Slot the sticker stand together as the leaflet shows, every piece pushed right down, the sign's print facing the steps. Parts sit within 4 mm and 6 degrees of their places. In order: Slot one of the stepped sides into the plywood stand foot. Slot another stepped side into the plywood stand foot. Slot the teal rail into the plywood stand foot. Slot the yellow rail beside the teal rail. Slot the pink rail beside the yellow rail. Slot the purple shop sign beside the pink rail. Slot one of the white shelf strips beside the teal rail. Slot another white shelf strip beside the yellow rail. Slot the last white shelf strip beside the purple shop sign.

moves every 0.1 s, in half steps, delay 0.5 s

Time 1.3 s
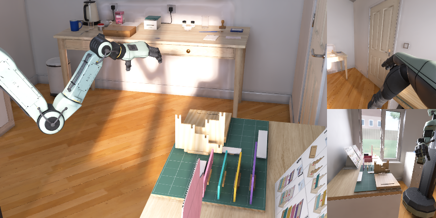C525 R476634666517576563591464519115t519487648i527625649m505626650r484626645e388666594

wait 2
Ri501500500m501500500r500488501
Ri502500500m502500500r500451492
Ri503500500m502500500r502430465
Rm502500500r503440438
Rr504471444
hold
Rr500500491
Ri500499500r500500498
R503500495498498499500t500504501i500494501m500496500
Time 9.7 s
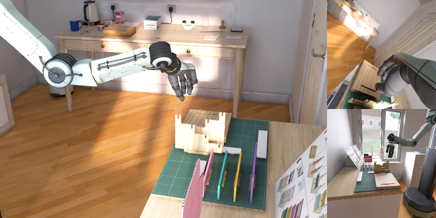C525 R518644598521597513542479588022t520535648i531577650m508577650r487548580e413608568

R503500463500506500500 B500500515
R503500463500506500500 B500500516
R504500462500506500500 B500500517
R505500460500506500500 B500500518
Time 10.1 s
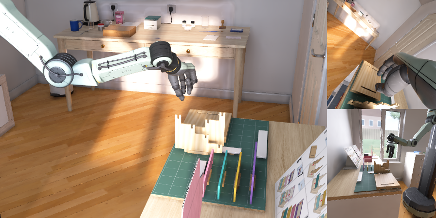C525 R518644599521597513542479588022t520535649i531577650m508577650r487548580e413608569

R505500455500506500500 B500500519
R505498453500506500500 B500500520
R506498451500508500500 B500500520
R506500449500508500500 B500500521
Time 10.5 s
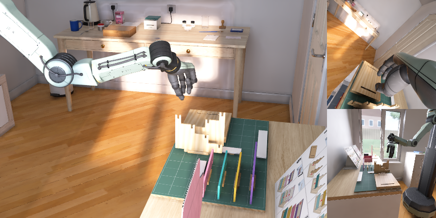C525 R518644600521597513542479588022t520535648i531577650m508577650r487548580e413609570

R506500446499508502500 B500500521
R507500445499508502500 B500500522
R507500443500508500500 B500500523
R507500443498510499500 B500500523
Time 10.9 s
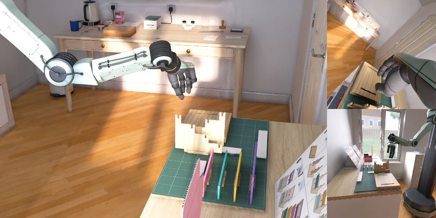C525 R518644602521597514540479589022t520535648i531577650m508577650r487548580e413608571

R507500440498510499500 B500500523
R507500440500508500500 B500500523
R508500438500508500500 B500500524
R508500438500510500500 B500500524
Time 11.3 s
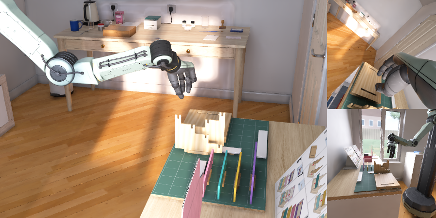C525 R517644602521597514540479589022t520535648i531577650m508577650r487548580e414608572

R508500438500510500500 B500500524
R508500437500510500500 B500500524
R508500437498510499500 B500500525
R507500436498510499500 B500500525
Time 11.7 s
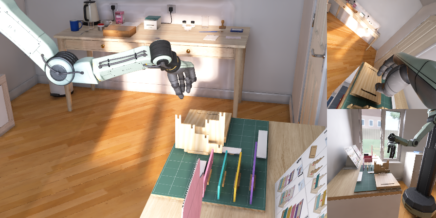C525 R517644603521597514540479589022t520535648i531577650m508577650r487548580e413608573

R507500436500510500500 B500500524
R508500434499510502500 B500500524
R509498435499510502500 B500500524
R508498437500510500500 B500500524
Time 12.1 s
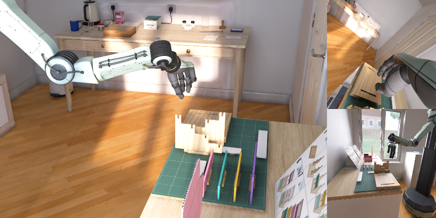C525 R517644603521597514540478589022t520535648i531577650m508577650r487548580e413608574

R508500437498510499500 B500500524
R508500438498510499500 B500500523
R508498438500510500500 B500500523
R508500437500508500500 B500500523
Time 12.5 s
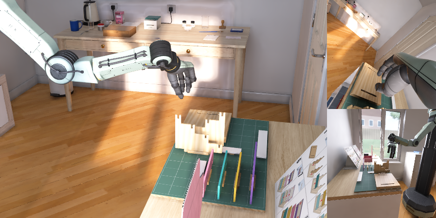C525 R517644603521597514540479589022t520535648i531577650m508577650r487548580e413607574

R508500438500508500500 B500500522
R507500440500510500500 B500500521
R506500442498510499500 B500500521
R507500445498508499500 B500500521
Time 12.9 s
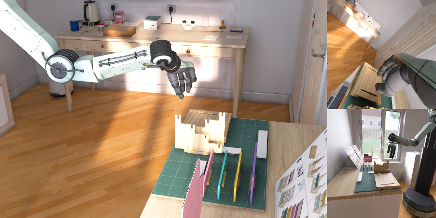C525 R517644603521597513540479589022t520535648i531577650m508577650r487548580e413607575

R507500445500508500500 B500500520
R507500445500508500500 B500500519
R506500446500508500500 B500500518
R506500449499508502500 B500500517
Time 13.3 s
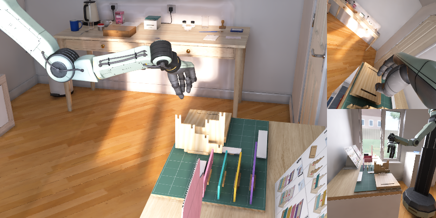C525 R518643602521597514540479589022t520535648i531577650m508577650r487548580e413606576

R506500454499508502500 B500500516
R505500455500508500500 B500500516
R504498457498506499500 B500500515
R504498457498506499500 B500500514
